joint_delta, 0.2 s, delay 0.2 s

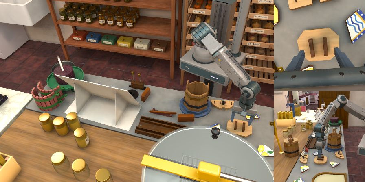R joints -15 54 50 93 -49 56 65, 439 412 69, 1 1 -100, 29 -96 0, 74. Torso joints 571. Base. Camera 1406 584 1127, -54 -50 -68, -62 78 -8

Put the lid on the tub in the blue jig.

R486521479501484475507500 B500500500
